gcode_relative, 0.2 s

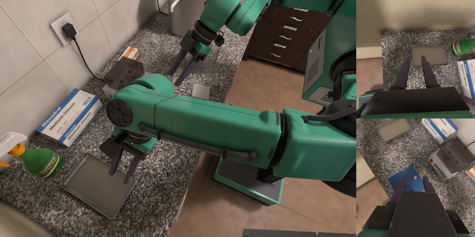R 503 209 1064, 36 42 -83, 77 -64 0, 40. L 491 537 1049, 19 52 -83, 98 -4 20, 30. Camera 323 575 1485, 22 -47 -86, -91 -42 0

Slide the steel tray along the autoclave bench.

T1 G91 G1 X-0.4 Y-0.1 Z-15.9
T2 G91 G1 X-0.5 Y-0.3 Z-15.5
